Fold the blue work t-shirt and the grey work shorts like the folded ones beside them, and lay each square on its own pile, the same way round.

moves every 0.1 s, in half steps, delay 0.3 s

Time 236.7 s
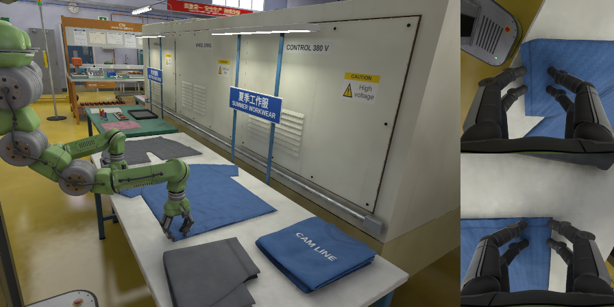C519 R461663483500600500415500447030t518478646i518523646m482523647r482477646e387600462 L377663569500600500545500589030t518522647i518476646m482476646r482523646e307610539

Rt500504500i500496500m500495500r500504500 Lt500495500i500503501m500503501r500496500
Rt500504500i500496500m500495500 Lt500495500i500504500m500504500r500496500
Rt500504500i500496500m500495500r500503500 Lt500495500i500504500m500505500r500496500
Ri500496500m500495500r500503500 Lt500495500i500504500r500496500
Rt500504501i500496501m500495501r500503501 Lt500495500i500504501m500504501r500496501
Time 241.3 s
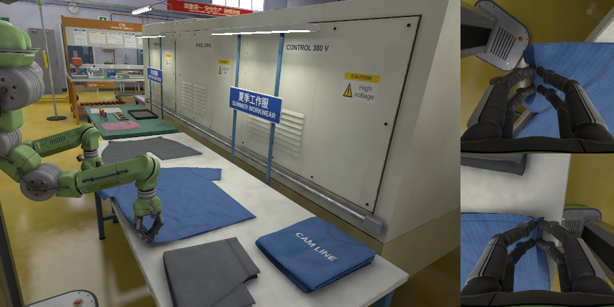C519 R438655469500600500415500447000t518492647i518507647m482505647r482489647e363602455 L353655555500600501545499589000t518505647i518489646m482490647r482506647e282605530

hold
hold
hold
R500490500 L500480500500508500500
R500484500 L503458503500514500500
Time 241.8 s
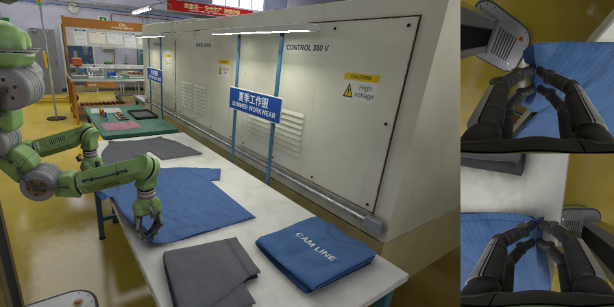C519 R438655469500600500415500447000t518492647i518507647m482505647r482489647e363602455 L353655555500600501545499589000t518505647i518489646m482490647r482506647e281605529

R502480501 L509450505500516500500
R503482503 L512450508499516502500
R506482505 L519452511500518500500
R509482505 L522454514500518500500
R510482506 L527456518500516500500
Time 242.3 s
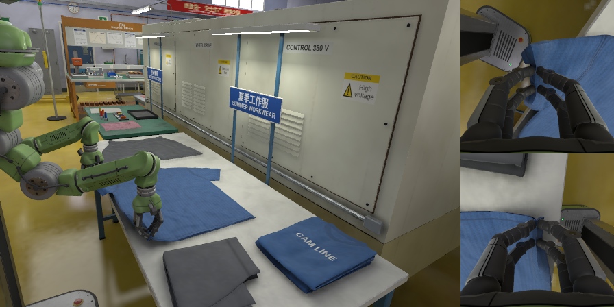C519 R439652469500600500415500447000t518492647i518507647m482505647r482489647e363601455 L354647556500600501553499585000t518504647i518489646m482490647r482506647e283603530

R510484506 L530458520500516500500
R510486506 L536460523500518500500
R513486509 L539464525500518500500
R515488510 L542466528500516500500
R515488510 L546470529501516498500
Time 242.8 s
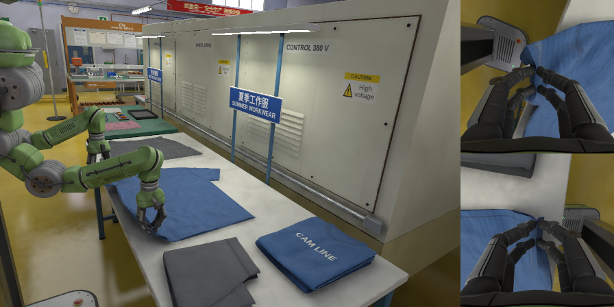C519 R441648471500600500415500447000t518492647i518507647m482505647r482489647e367599455 L361636560500600500565500576000t518504647i518489646m482490647r482506647e292599533

R518490510 L549474532501516498500
R519492511 L551478533500516500500
R518494513 L552482534500516500500
R518496513 L554484536501516498500
R519496511 L555488534501518498500
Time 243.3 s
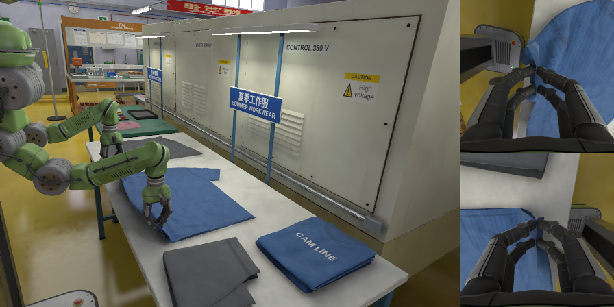C519 R446645473500600500415500447000t518492647i518507647m482505647r482489647e372598457 L374628568500600500576500565000t518504647i518489646m482490647r482506647e306592538

R519498511 L555494534501518498500
R519500511 L555500537501516498500
R518502513 L555504537500516497500
R518504513 L555508537500516497500
R518506513 L554512536501516498500
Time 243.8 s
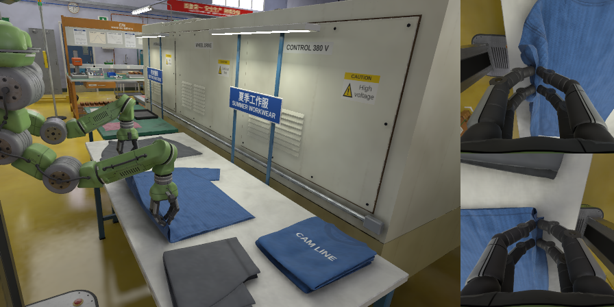C519 R452645477500600500415500447000t518492647i518507647m482505647r482489647e378597459 L389625577499600500585501552000t518504647i518489646m482490647r482506647e322588546

R518508513 L552518534501516498500
R519508511 L551522533501518498500
R518512510 L549526532500518497500
R515512510500500497500 L546530529500516497500
R513514509 L543534526501516498500
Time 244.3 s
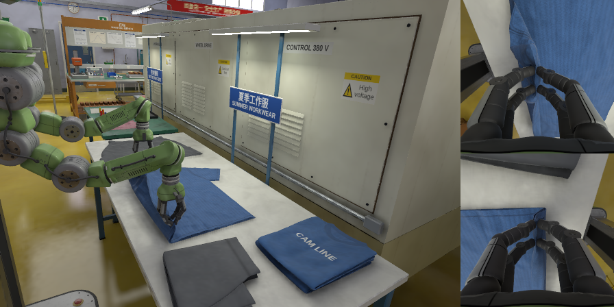C519 R457647480500600500415500447000t518492647i518507647m482505647r482489647e383597460 L404629587499600500592501539000t518504647i518489646m482490647r482506647e337587553

R512514508 L540538527503516497500
R512516508 L536542523503516497500
R510518506 L531544522501516498500
R510518506 L527546518500516497500
R508518507 L524548515500516497500
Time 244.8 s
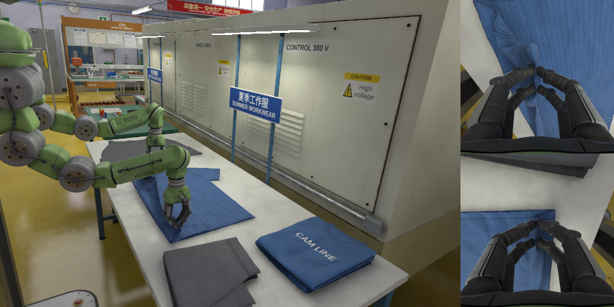C519 R461651483500600500415500447000t518492647i518507647m482505647r482489647e387597462 L417638594499600500597501524000t518504647i518489646m482490647r482506647e348587559

R505520504 L518552513501516498500
R503520503 L513552509501518498500
R502522501 L506554505501518498500
R500520500 L503550503500516497500
R500512500 L500532500
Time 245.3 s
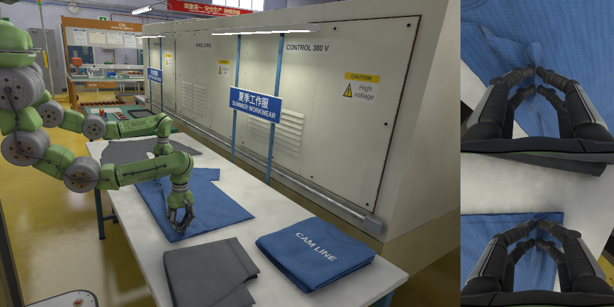C519 R464656484500600500415500447000t518492647i518507647m482505647r482489647e389598463 L424650599499600500600501510000t518504647i518489646m482490647r482506647e355586563

hold
L497500500501500498500
hold
L496498499
L491498498
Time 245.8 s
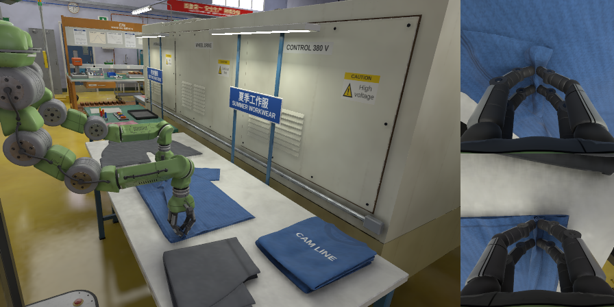C519 R465660484501600500415500447000t518492647i518507647m482505647r482489647e390599463 L425659599500600500600500501000t518504647i518489646m482490647r482506647e357587564

R496498499 L487498497
R494498498 L483496496
R494498498 L480494493
R495498496 L480498493
L483498496
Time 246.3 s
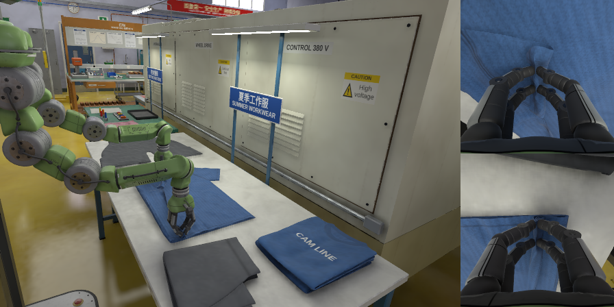C519 R465660484501600500415500447000t518492647i518507647m482505647r482489647e390599463 L423659599500600500600500501000t518504647i518489646m482490647r482506647e355589564

R496500499
hold
hold
R498498499
Lt500473483i500538476
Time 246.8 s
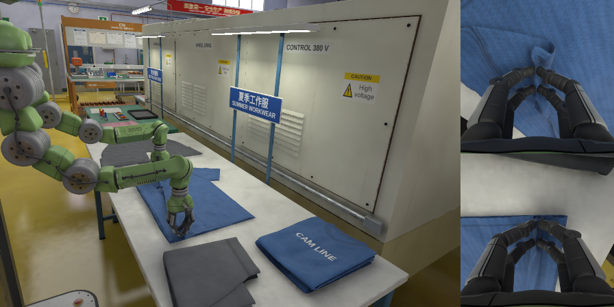C519 R464660484501600500415500447000t518492647i518507647m482505647r482489647e389599463 L420658598500600500600500501000t518504647i518489646m482490647r482506647e351591562

Rt500520488i500470480m500470480r500530482 Lt500481488i500530482m500531481r500471481
Rt500497497i500497494m500498494r500505495 Lt500505498i500505496m500504495r500498495
Rt500476500i500524500m500527500r500478500 Lt500522500i500479500m500478500r500526500
Rt500470500i500532500m500534499r500471500 Lt500529501i500471501m500470500r500533500
Rt500470501i500534501m500536500r500468501 Lt500531501i500468502m500467501r500535501
Rt500486500i500518500m500519500r500483500 Lt500518500i500483500m500482500r500518500
Rt500496500i500506500m500506500r500494500 Lt500507500i500494500m500494500r500506500
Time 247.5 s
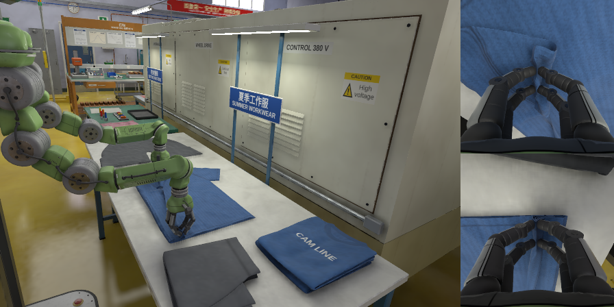C519 R464660484501600500415500447007t518487645i518509644m482508645r482488645e389599463 L420659598500600500600500501005t518511646i518489644m482489645r482509645e351591562

Lt500501500
Rt500504500i500494500m500494500r500506500 Lm500501500r500499500
Rt500501500i500499500m500499500r500501500 Li500501500m500501500r500499500
hold
hold
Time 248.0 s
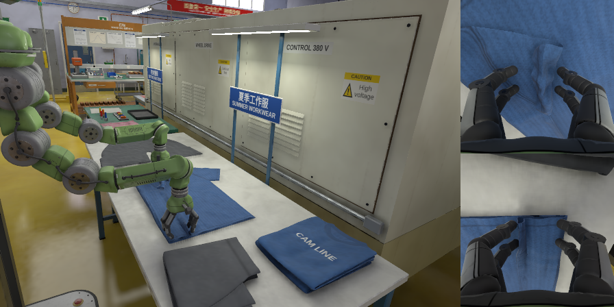C519 R464660484501600500415500447064t518460646i518540647m482540646r482460646e389599463 L420659598500600500600500501063t518539647i518460647m482460647r482540647e351591562

Ri500502500
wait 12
R498496499504500495500 L498502499501500493500
R500492500508500491500 L501504498500500484500
R499490502508500488500 L503502500500500482500
R500490503508500488500 L507500501501500480500
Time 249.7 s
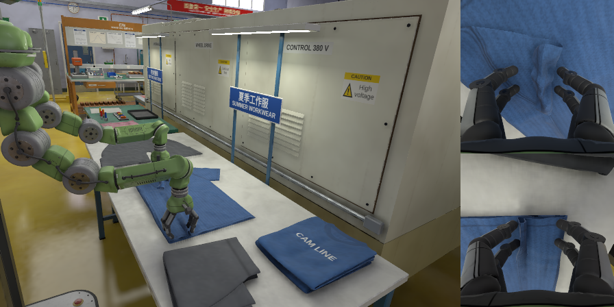C519 R464660484501600500415501447062t518461646i518539646m482539646r482461646e389599463 L420659598500600500600500501063t518539647i518461647m482461647r482539647e351591562

R505494504506500490500 L513498500502500483500
R509494505505500491500 L517498499500500484500
R513494509505500491500 L526496501499500486500
R518496513507500492500 L528496501500500487500
R520496514507500492500 L531492500500500487500
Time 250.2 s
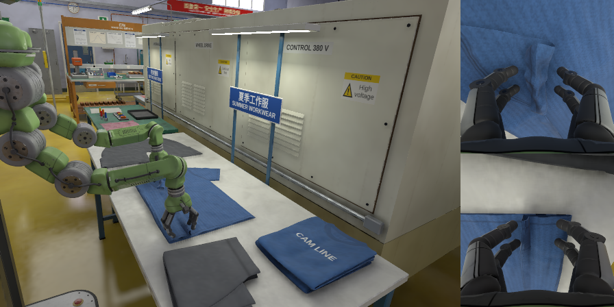C519 R465658485511599506416512447062t518461646i518539646m482539646r482461646e384601461 L423659598516599501599484501063t518539647i518461647m482461647r482539647e345595560

R520494514505500491500 L530492499500500487500
R522494514 L528492501501500490500
R522496514 L528492501501500490500
R523498517 L528494501501500493500
R525496516 L530496499501500493500
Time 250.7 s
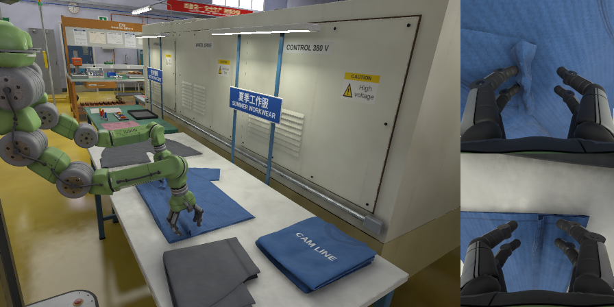C519 R471657488518598510417521448062t518461646i518539646m482539646r482461646e385602461 L432658598527596500596473501063t518539647i518461647m482461647r482539647e346596560

R525496516 L528492501501500493500
R524496518 L524490500500500494500
R524488518 L523484498
R523482517 L521478500500500497500
R524470515 L518468500
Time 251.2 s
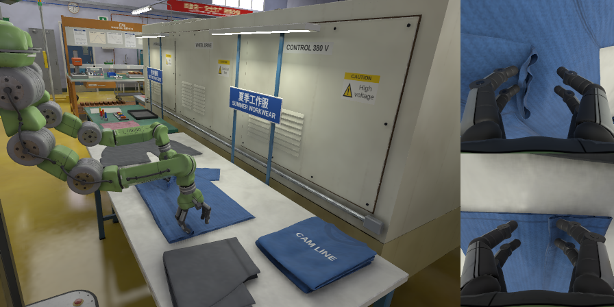C519 R478657492518598510417521448062t518461646i518539646m482539646r482461646e392599464 L440657598533594501594467501063t518539647i518461647m482461647r482539647e350594561

R525460516 L517460499
R525452516 L516452500
R521452515 L513452500
R512468510 L507466501
R503486503
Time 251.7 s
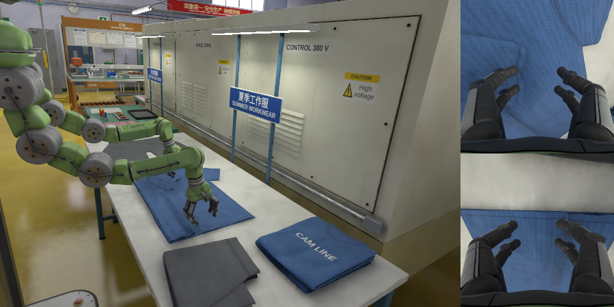C519 R485650497518598511417521448062t518461646i518539646m482539646r482461646e399595467 L446649598534594501594466501063t518539647i518461647m482461647r482539647e354590563

hold
hold
L498498499
B505500500
B512500500
B522500500
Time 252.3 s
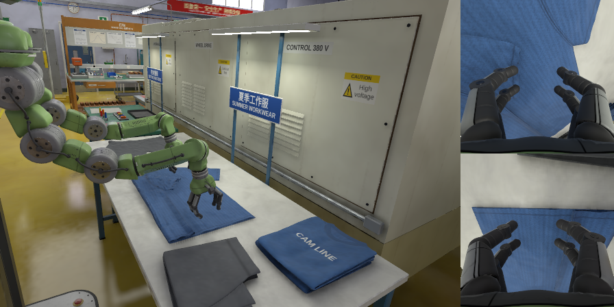C519 R488645499518598511417521448062t518461646i518539646m482539646r482461646e403592468 L447644598534594501594466501063t518539647i518461647m482461647r482539647e356588563

B530500500
B538500500
B543500500
B547500499
B549500499
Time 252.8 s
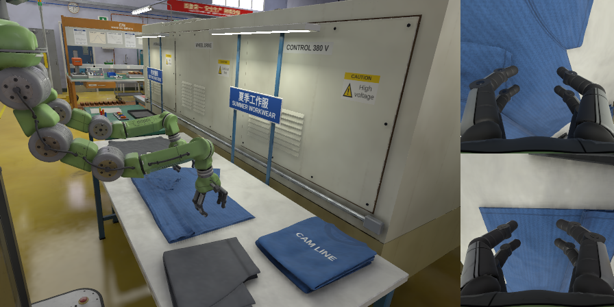C519 R494644502518598511417521448062t518461646i518539646m482539646r482461646e410591473 L454643602534594501594466501063t518539647i518461647m482461647r482539647e364587568

B550500500
B550500500
B547500500
B543500500
B537500500
